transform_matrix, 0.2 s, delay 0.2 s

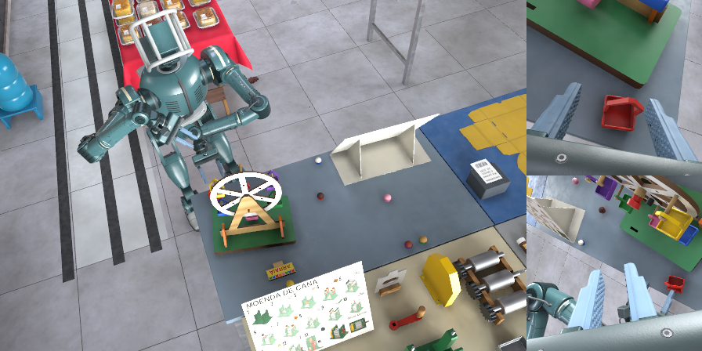R 482 -125 448, 38 56 -73, 32 -82 -46, 22. L 422 -66 113, 73 -10 -68, -13 -99 1, 68. Base. Camera 1586 -423 1631, -54 28 -79, 56 83 -9
right matrix: 0.865 0.324 0.383 0.482 0.060 -0.825 0.562 -0.125 0.498 -0.463 -0.733 0.448; gripper: 0.022
left matrix: 0.672 -0.131 0.729 0.422 -0.079 -0.991 -0.105 -0.066 0.736 0.013 -0.677 0.113; gripper: 0.068
base: 0.000 0.000 0.000

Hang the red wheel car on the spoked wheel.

right matrix: 0.865 0.324 0.383 0.482 0.060 -0.825 0.563 -0.125 0.498 -0.464 -0.733 0.448
left matrix: 0.706 -0.087 0.703 0.393 -0.055 -0.996 -0.068 -0.084 0.707 0.010 -0.708 0.091
